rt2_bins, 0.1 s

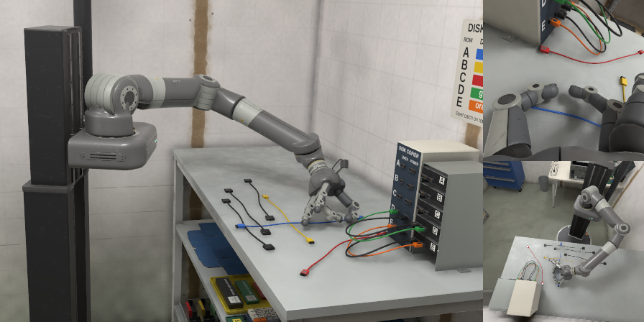R 729 -35 18, 36 -74 -57, -81 -55 20, 17, tips 0 -21 158, 30 125 157, 0 19 160, -30 125 157. Base. Camera 432 -1663 613, 0 97 -26, 100 2 5

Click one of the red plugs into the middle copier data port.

0 129 129 133 128 128 128 227 128 128 128 128 128 128 128 128 128 128 128 128 128 128 128
